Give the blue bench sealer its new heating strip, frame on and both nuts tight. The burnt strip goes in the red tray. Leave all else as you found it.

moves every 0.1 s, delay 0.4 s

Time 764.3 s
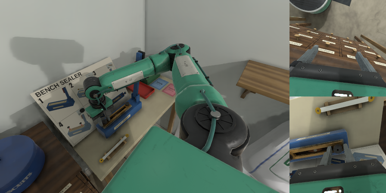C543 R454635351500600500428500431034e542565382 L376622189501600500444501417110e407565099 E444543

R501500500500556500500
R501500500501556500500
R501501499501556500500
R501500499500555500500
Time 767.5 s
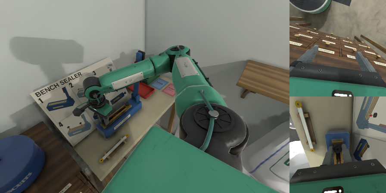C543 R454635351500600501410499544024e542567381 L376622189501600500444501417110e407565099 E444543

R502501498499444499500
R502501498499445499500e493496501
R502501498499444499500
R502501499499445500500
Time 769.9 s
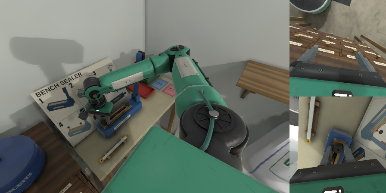C543 R454636351500600500404500528033e542567381 L376622189501600500444501417110e407565099 E444543

R501500500501555500500
R501500499501556500500
R501500500500556500500e496503500
R501501500500556500500
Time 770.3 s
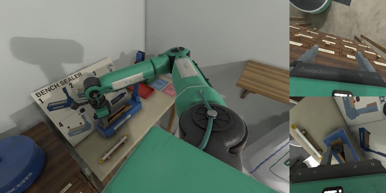C543 R454636351500600500457501590033e542568381 L376622189501600500444501417110e407565099 E444543

R501500500501556500500
R501500499501556500500
R501500499501554500500e494503500
R501500500500544500500
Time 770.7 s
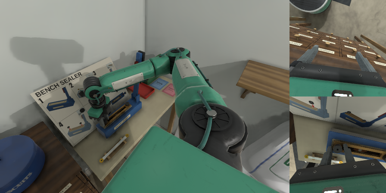C543 R454636351500600500528500596033e543569381 L376622189501600500444501417110e407565099 E444543

R501500500500530500486
R502501499500506500500
R501501499500482500500
R502501499500462500500
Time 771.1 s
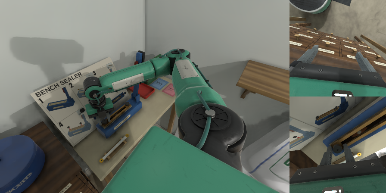C543 R454636351500600500590500544033e543570381 L376622189501600500444501417110e407565099 E444543

R502501499500449500500e494497501
R502501499500444500494
R502501499500443500500
R502501499499444500500
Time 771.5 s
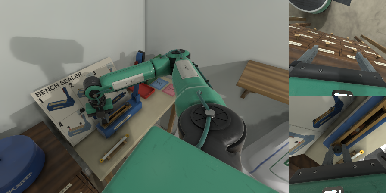C543 R454635351500600500592500539024e543571381 L376622189501600500444501417110e407565099 E444543

R502501500499444500500
R502501500499443500500e495496501
R502501500499443500500
R502501500499443500500
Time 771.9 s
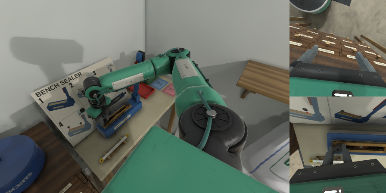C543 R454635351500600500534500594024e543569381 L376622189501600500444501417110e407565099 E444543

R502501500499444500500
R502501500499443500500
R502501500499444500500e494496501
R502501500500444500500
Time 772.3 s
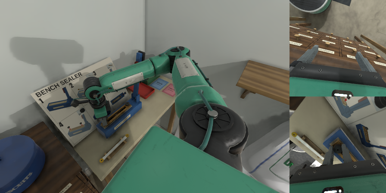C543 R454636351500600500463500593024e543568381 L376622189501600500444501417110e407565099 E444543

R502501500500444500500
R502501500500444500500
R502501501500444500500
R502501500500444500500e491496500
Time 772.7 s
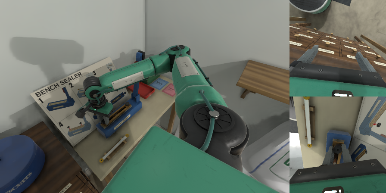C543 R454635351499600500403499525024e542566381 L376622189501600500444501417110e407565099 E444543

R501501500500444500500
R501501500500444500500
R501501500499446500500
R501501500500456500500
